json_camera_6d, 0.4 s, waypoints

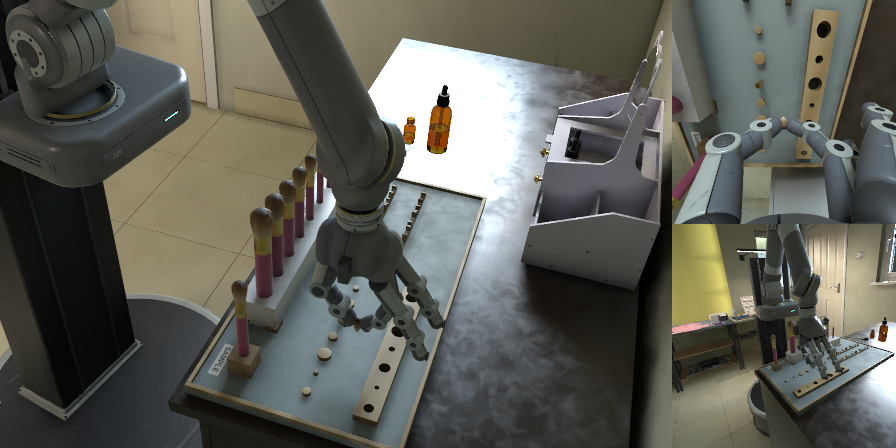R 31 129 1065, 1 78 63, 94 21 -27, 4, tips 0 -14 175, 30 106 171, 0 13 177, -30 98 175. Base. Camera 865, 3 -77 -64
{"arm": {"position": [0.031, 0.129, 1.065], "rotation": [0.336, -0.594, 0.730, 0.942, 0.207, -0.266], "gripper": 0.004, "thumb": [0.000, -0.014, 0.175], "index": [0.030, 0.106, 0.171], "middle": [0.000, 0.013, 0.177], "ring": [-0.030, 0.098, 0.175]}, "base": [0.000, 0.000, 0.000]}

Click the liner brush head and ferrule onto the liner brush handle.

{"arm": {"position": [0.010, 0.094, 1.108], "rotation": [0.337, -0.596, 0.729, 0.941, 0.212, -0.263], "gripper": 0.000, "thumb": [0.000, 0.015, 0.157], "index": [0.030, 0.100, 0.174], "middle": [0.000, -0.033, 0.146], "ring": [-0.030, 0.095, 0.176]}, "base": [0.000, 0.000, 0.000]}
